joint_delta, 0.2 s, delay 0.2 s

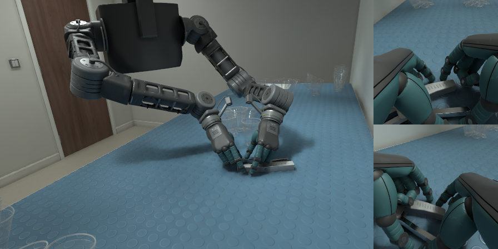R joints 68 7 -106 84 -161 70 -38, 550 103 17, 26 43 -87, 86 -51 1, 48, tips 15 4 124, 16 90 126, 7 44 74, -10 40 66. L joints 26 26 -29 82 65 -62 -6, 568 125 18, -23 -39 -89, -87 50 1, 54, tips 15 1 124, 15 -93 126, 7 -44 74, -10 -40 66. Torso joints 343. Base. Camera 1071 -292 365, -87 38 -31, 42 90 -9

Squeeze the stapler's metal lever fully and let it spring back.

R501503500500500497499492t500507500i499495500m500500500r500500499 L500499499500498500502491t500492500i500505500m500500500r500500500 B500500500
